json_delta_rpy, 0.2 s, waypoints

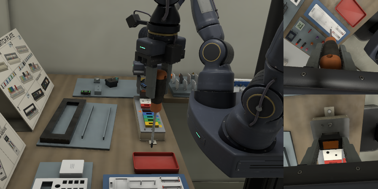R 320 -246 78, 0 0 -100, -100 0 0, 45. L 364 252 281, 0 0 -100, -79 -61 1, 33. Base. Camera 481 869 529, -12 -91 -38, -99 10 7

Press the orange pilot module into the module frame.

{"right": {"position": {"x": -0.3, "y": 0.3, "z": -5.7}, "rotation": {"roll": 0.0, "pitch": 0.1, "yaw": 0.2}, "grip": 0.32}, "left": {"position": {"x": -0.3, "y": 0.0, "z": 0.3}, "grip": 0.00}}
